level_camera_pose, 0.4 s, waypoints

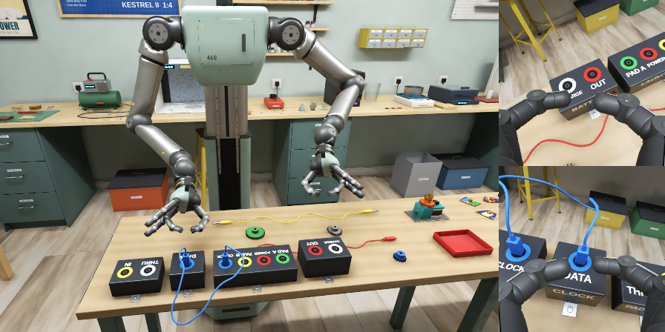R -174 500 633, 18 37 -91, -94 -22 -27, 20, tips 0 -20 129, 23 102 130, 0 18 130, -23 101 131. L 221 440 728, -17 50 -85, -92 22 31, 20, tips 0 20 129, 23 -103 129, 0 -18 130, -23 -103 129. Base. Camera 631, 0 43 91, 100 0 0
R457625408518537409406478473020t500500500i500500500m500500500r500500500 L555610432483550415408522531020t500500500i500500500m500500500r500500500 B500500500

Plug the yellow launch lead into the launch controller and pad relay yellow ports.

R462620422520560422427457448020r500502498 L567614438477571433423529557020t500500501i500501501
